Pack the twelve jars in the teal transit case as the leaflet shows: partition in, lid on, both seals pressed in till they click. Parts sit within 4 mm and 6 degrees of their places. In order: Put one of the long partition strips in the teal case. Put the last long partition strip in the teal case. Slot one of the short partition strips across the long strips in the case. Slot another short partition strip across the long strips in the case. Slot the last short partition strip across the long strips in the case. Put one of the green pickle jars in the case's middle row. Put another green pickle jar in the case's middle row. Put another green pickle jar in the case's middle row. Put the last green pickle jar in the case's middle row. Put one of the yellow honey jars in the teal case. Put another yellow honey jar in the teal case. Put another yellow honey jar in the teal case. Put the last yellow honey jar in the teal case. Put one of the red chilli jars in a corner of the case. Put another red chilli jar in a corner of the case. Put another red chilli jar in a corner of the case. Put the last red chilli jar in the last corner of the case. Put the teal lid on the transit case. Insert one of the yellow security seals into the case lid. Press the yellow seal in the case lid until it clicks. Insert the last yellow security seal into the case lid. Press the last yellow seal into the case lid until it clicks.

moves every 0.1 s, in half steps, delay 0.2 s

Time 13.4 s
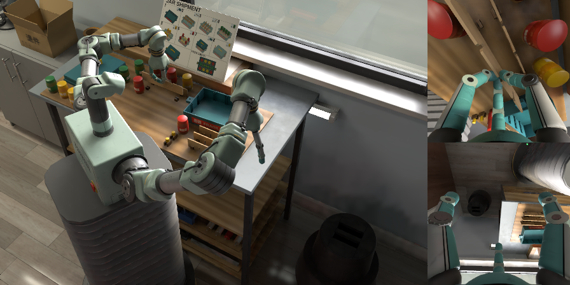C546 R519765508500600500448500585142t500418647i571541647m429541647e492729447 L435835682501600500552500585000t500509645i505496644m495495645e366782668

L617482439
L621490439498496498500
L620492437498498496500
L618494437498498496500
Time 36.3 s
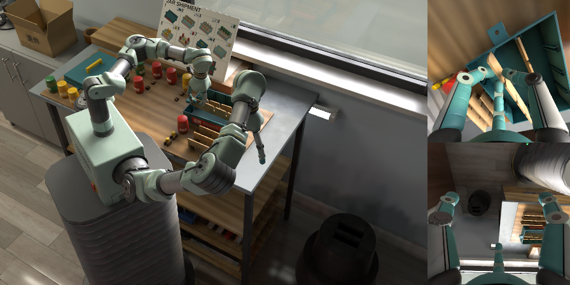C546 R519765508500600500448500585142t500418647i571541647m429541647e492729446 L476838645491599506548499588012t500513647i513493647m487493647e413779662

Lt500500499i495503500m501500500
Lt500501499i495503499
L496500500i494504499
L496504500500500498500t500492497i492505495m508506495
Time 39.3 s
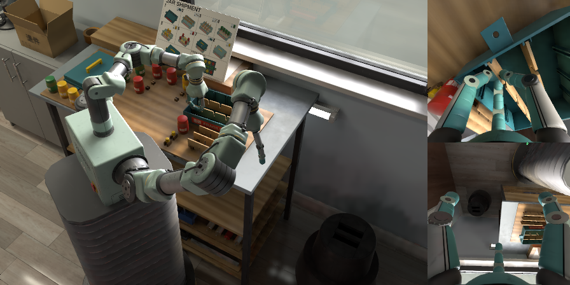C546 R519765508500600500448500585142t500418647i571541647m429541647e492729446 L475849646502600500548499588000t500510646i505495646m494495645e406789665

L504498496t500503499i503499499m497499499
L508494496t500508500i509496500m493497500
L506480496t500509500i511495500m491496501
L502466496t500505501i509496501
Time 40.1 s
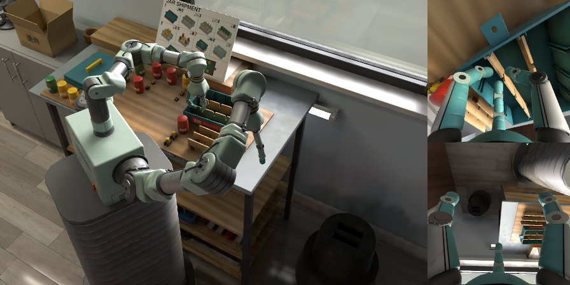C546 R519765508500600500448500585142t500418647i571541647m429541647e492729446 L476844645502600500548499588025t500521647i518489646m483490646e408785664

L511480383500504500500
L512486367500504502500
L512492359
L511496357500504502500e585516455
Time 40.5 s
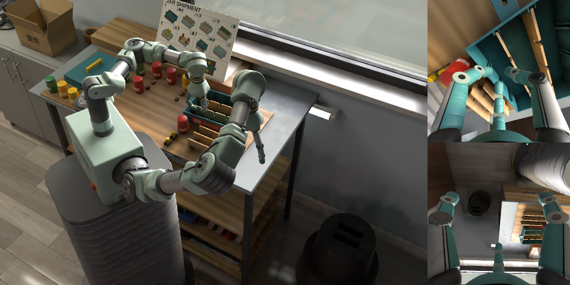C546 R519765508500600500448500585142t500418647i571541647m429541647e492729446 L478839631502600500549499587026t500521647i518489646m482490647e416783661

L512500359498504500500
L512504361498504500500
L512512367498504500500
L509518381
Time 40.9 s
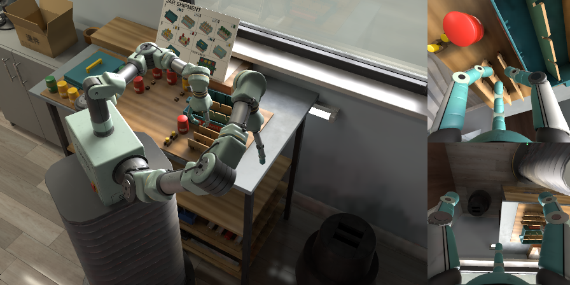C546 R519765508500600500448500585142t500418647i571541647m429541647e493729446 L481839603501600500551500586026t500521647i518489646m482490647e431786652

L505526416
L501528452
L499520480500500500500
hold
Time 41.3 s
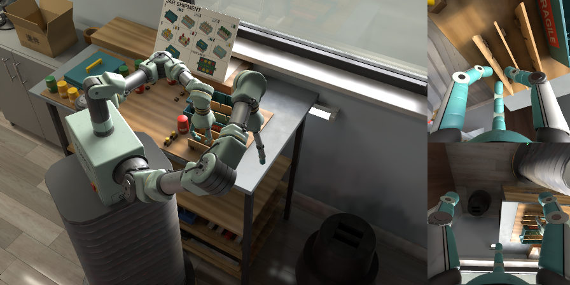C546 R520765507500600500448500585142t500418647i571541647m429541647e493729446 L483842587500600500552500585026t500521647i518489646m482490647e441790643

hold
hold
L498498500
hold
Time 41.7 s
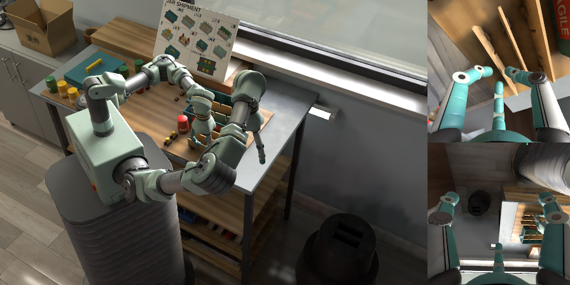C546 R519765508500600500448500585142t500418647i571541647m429541647e493729446 L483844586500600500552500585026t500521647i518489646m482490647e442790643

L498500504
L498504506
L498514506
L498526502
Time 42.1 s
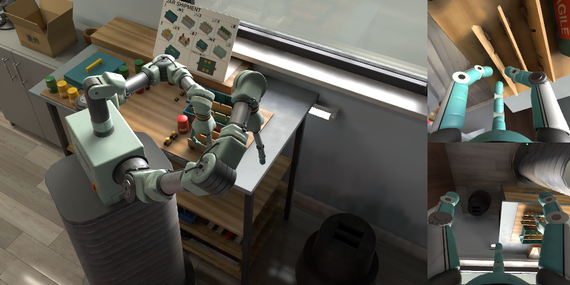C546 R519765507500600500448500585142t500418647i571541647m429541647e493729446 L483845586500600500552500585026t500521647i518489646m482490647e442791643

L496530500
L496526500
L496514500
hold
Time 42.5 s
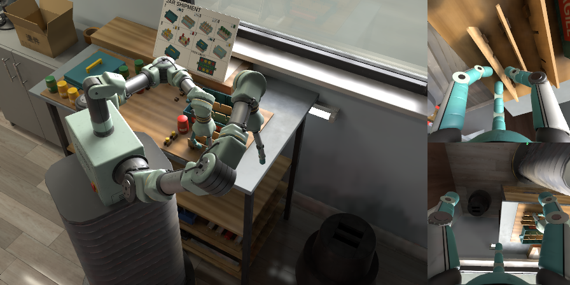C546 R519765507500600500448500585142t500418647i571541647m429541647e493729446 L483849586500600500552500585026t500521647i518489646m482490647e442794643

hold
hold
Lt500495500i497502500m504502500
Li496502500
Lt500494500i496502500m504503500
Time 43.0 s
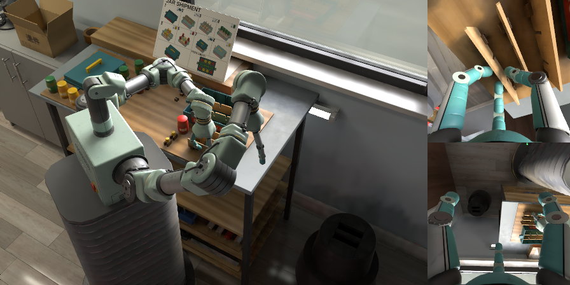C546 R519765507500600500448500585142t500418647i571541647m429541647e493729446 L483850586500600500552500585024t500519647i518490646m483490647e441795643

Lt500494500i496502500m504503500
Lt500495500i496503500m504503500
Lt500494500i496503500m505502500
Lt500498500i496503500m505503500
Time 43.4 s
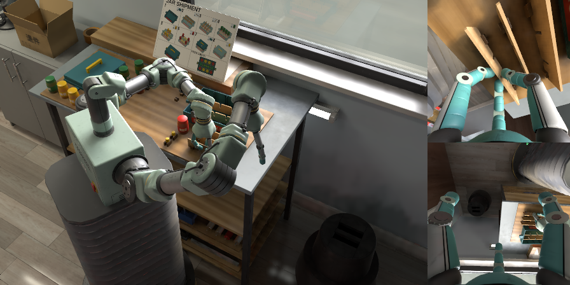C546 R519765507500600500448500585142t500418647i571541647m429541647e493729446 L483850586500600500552500585011t500512647i513492647m487493647e441795643

Lt500500499i500501500m505503499
Lm506504499
Lm506504499
Lt500487494i486508492m513508491
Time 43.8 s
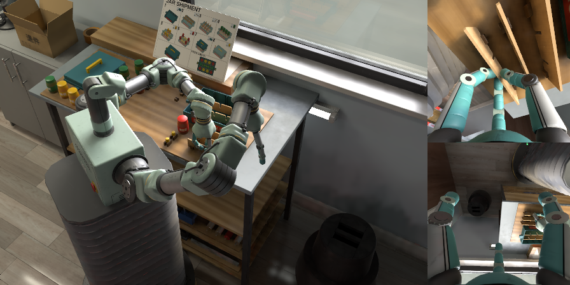C546 R519765507500600500448500585142t500418647i571541647m429541647e493729446 L483850586500600500552500585007t500512647i512494647m492495648e441794643

Lt500477487i473515481m524515479
L498496500t500470480i468519471m531520468
L498484500i471518473
L498468502i471518473m529519471
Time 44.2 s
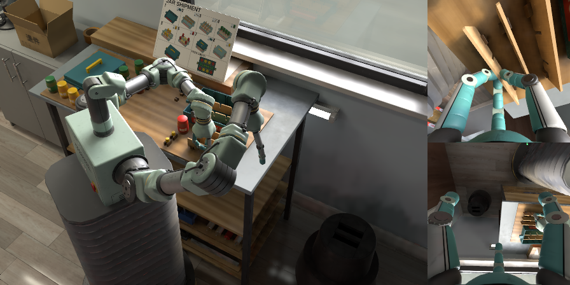C546 R519765508500600500448500585142t500418647i571541647m429541647e493729446 L483850586500600500552500585000t500509646i506495645m496496645e441795643

L496440508
L497422518500504500500t500473481
L496418540498518500500
L498430560498536502500
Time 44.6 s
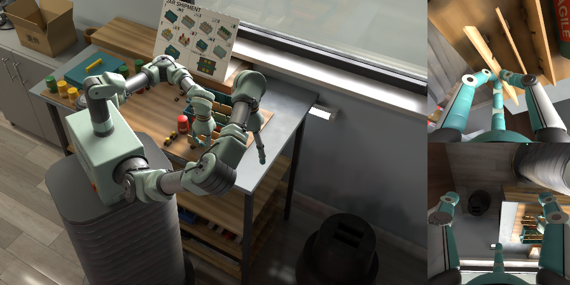C546 R519765507500600500448500585142t500418647i571541647m429541647e493729446 L483842588500600500553500585000t500509646i506495644m496495645e441789644

L497448578496554502500
L497462586498566500500
L497474590496570500500
L498480592496572500500
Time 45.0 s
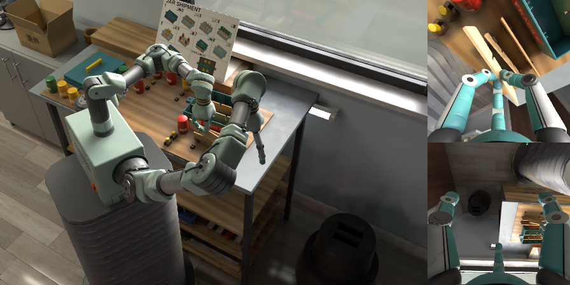C546 R519765508500600500448500585142t500418647i571541647m429541647e493729446 L483832599499600499573502568000t500509646i506495644m496495645e434779649

L498486592496572500500
L498488592498574498500
L498492592498574498500
L498494594496574498500
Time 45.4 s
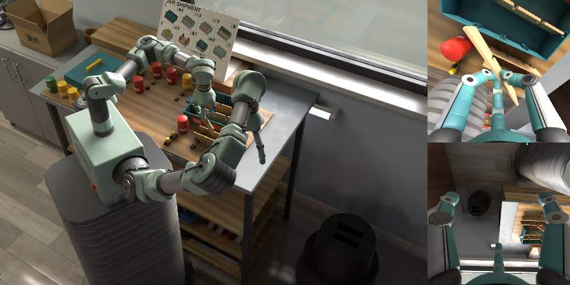C546 R519765508500600500448500585142t500418647i571541647m429541647e493729446 L483830615498600497595503531000t500509646i506495644m496495645e425774655

L496494594496574498500
L498494594496574498500
L498496592496574498500
L498498592496570498500
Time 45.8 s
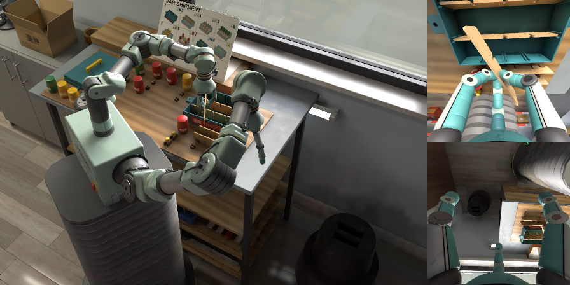C546 R519765508500600500448500585142t500418647i571541647m429541647e493729446 L483829631497600495599502488000t500509646i506495644m496495645e418771658

L497502590498554498500
L497506586500534498500
L496512562500516498500
L496516536
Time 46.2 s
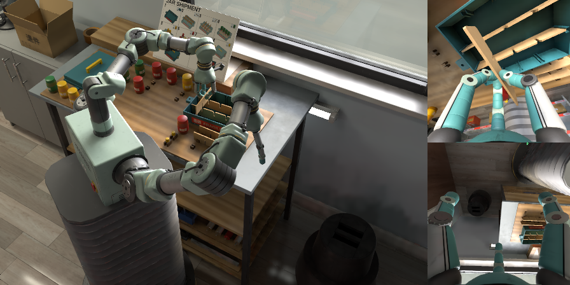C546 R519765508500600500448500585142t500418647i571541647m429541647e493729446 L483830649496600494589501454000t500509646i506495644m496495645e415770659

L497512514m528520472
L498506504
hold
hold
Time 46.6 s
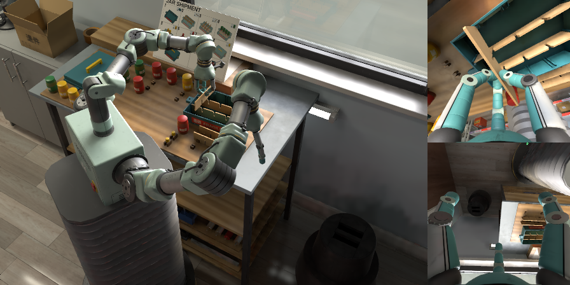C546 R519765508500600500448500585142t500418647i571541647m429541647e492729446 L483832652497600494588500453000t500509646i506495644m496495645e414771660

hold
L498498498500502500500
Lt500472480
L498496498498500500500
L498496496498496500500
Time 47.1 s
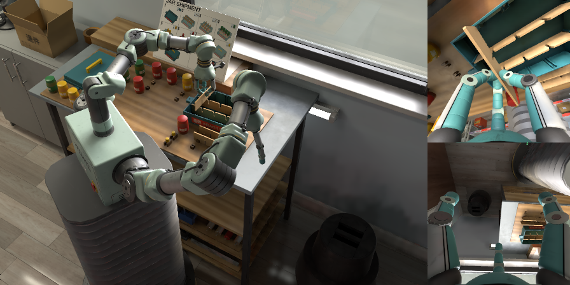C546 R519765508500600500448500585142t500418647i571541647m429541647e492729446 L483832652496600494588500452000t500509646i506495644m496495645e414771660

L498502496
L498512496
L498518498
L498520500
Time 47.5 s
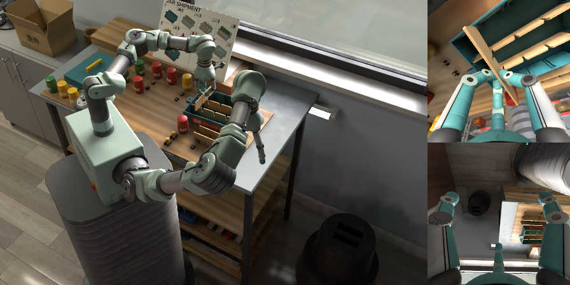C546 R519765508500600500448500585142t500418647i571541647m429541647e492729446 L483833651496600493589500454000t500509646i506495644m496495645e414772660

L500514504
L502508508
L500506506504500498500
L498508500508500496500
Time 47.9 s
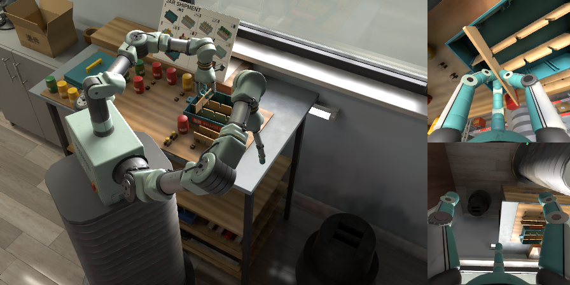C546 R519765508500600500448500585142t500418647i571541647m429541647e493729446 L483836652496600493589500454000t500509646i506495644m496495645e414773660

L496514496510500493500
L494514494510500493500
L494510494
L496504496m527520473
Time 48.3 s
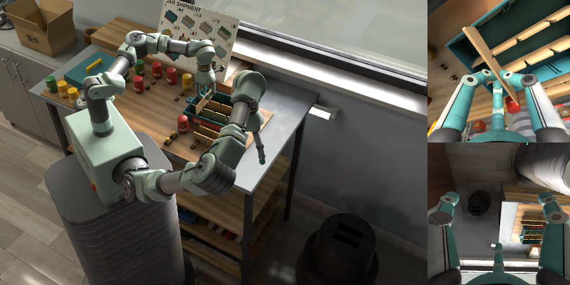C546 R519765507500600500448500585142t500418647i571541647m429541647e493729446 L483838651499600498589500454000t500509646i506495644m496495645e413774661

hold
hold
hold
hold
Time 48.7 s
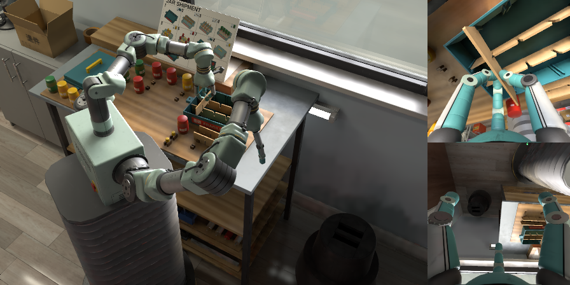C546 R519765508500600500448500585142t500418647i571541647m429541647e493729446 L483839651500600499589500454000t500509646i506495644m496495645e413775661

L498510498
L498522500
L496538500
L498544500
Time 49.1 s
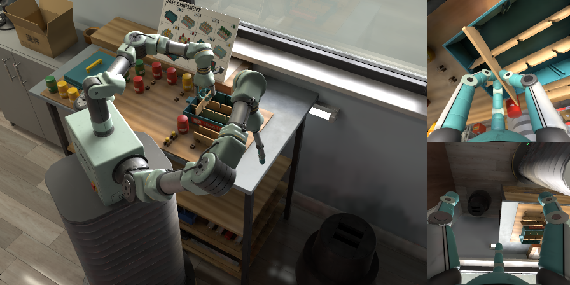C546 R519765508500600500448500585142t500418647i571541647m429541647e493729446 L483841651500600499589500454000t500509646i506495644m496495645e413776661

L498542498
L498532498
L498518498
hold
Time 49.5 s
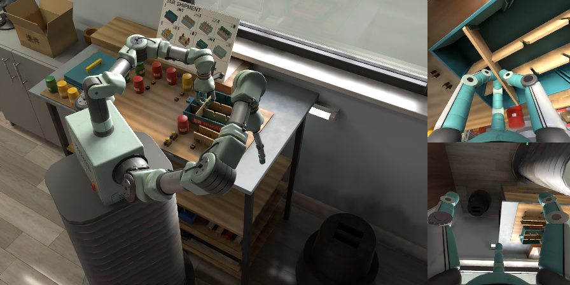C546 R519765508500600500448500585142t500418647i571541647m429541647e493729446 L483848651500600499589500454000t500509646i506495644m496495645e413780662

hold
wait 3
L498498500t500478486i477514481m521516482
L498496500t500492496i491505495m508506495
Lt500501500i501500500m499500500
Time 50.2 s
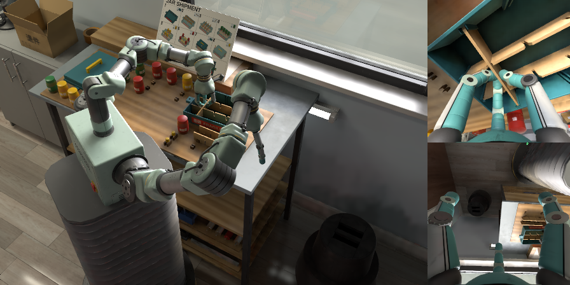C546 R519765508500600500448500585142t500418647i571541647m429541647e493729446 L483849651500600499589500454000t500509646i506495644m496495645e413781662

Lt500502500i502499500m499499500
Lt500503499i503499499m498499499
L498496500t500503499i504498499m497499499
L498484500t500504500i507498501m492497500
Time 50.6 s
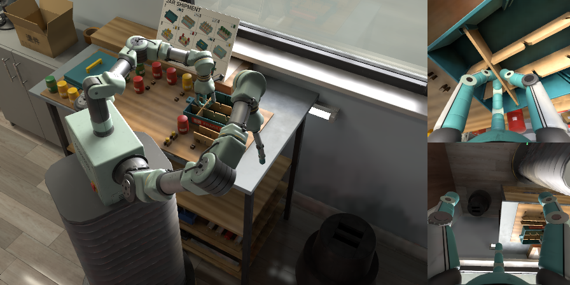C546 R519765508500600500448500585142t500418647i571541647m429541647e493729446 L483849651500600499589500454004t500512646i507494645m494494646e413781662

L498470500i510497503m490497501
L498456494i510497504m489498502
L499452484i502500502m496500501
L502458460500492500500i499501500m500501500
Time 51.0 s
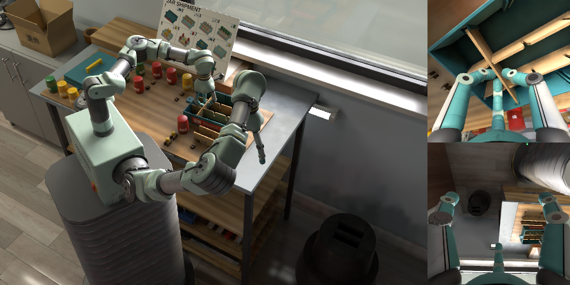C546 R519765508500600500448500585142t500418647i571541647m429541647e493729446 L483846651500600499589500454016t500516646i514491646m487491646e413778662

L504470438500480500500
L506482426500460500500t500501500e527506488
L505488424500442500500m501500500
L506492426500430500500
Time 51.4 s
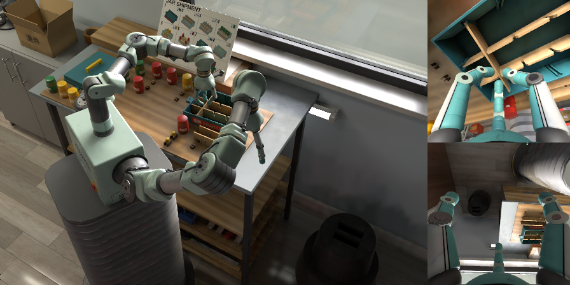C546 R519765508500600500448500585142t500418647i571541647m429541647e492729446 L483840644500600499591500460018t500516646i515491647m485492646e415776660

L505494424500426502500
L506496426500426500500
L505496424500426500500
L506498426500426500500
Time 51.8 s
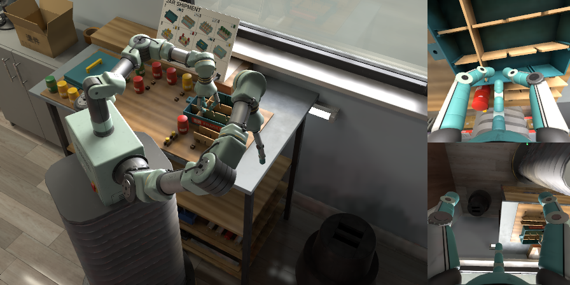C546 R519765508500600500448500585142t500418647i571541647m429541647e493729446 L485839631500600499600500499018t500517646i515492647m485492646e420778658

L506498426500426500500
L506500426500424500500
L504502426500424500500
L506502426500424500500
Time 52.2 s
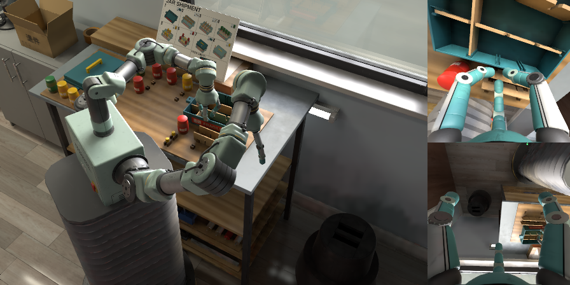C546 R519765508500600500448500585142t500418647i571541647m429541647e493729446 L486839618500600500591500541018t500517646i515492647m485492646e427781655

L506504426500428500500
L505508424500442500500
L505514424500458500500
L502522442498476500500
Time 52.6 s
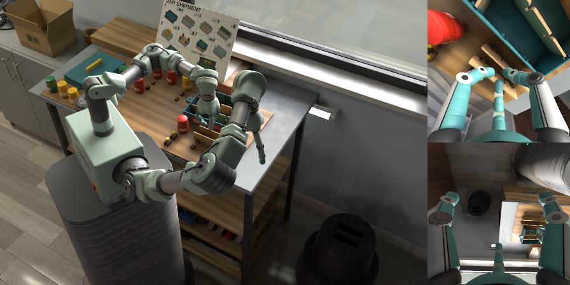C546 R519765508500600500448500585142t500418647i571541647m429541647e493729446 L488839606500600500565500576018t500517646i515492647m485492646e435785649

L502524464
L499518484
hold
hold
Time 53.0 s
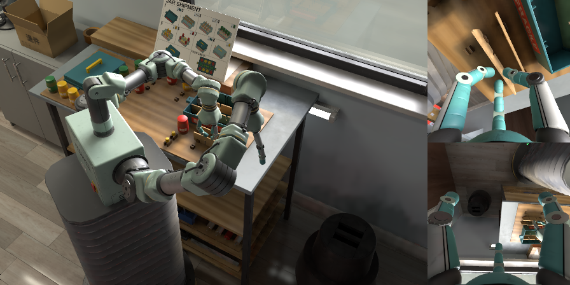C546 R519765507500600500448500585142t500418647i571541647m429541647e492729446 L489844596500600500553500585018t500517646i515492647m485492646e439789645

hold
hold
L496514502t500503500i502498500m497498500
L496528504
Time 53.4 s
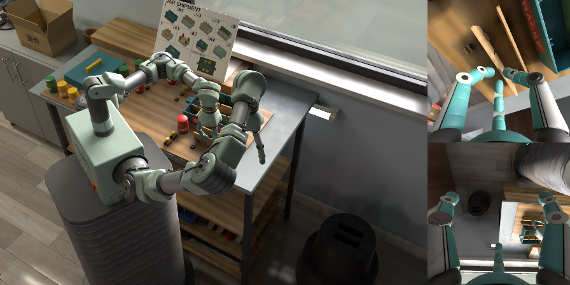C546 R519765508500600500448500585142t500418647i571541647m429541647e492729446 L489844596500600500553500585018t500517646i515492647m485492646e439789645

L496534504502500500500i502499500
L496528504
L496516502
hold
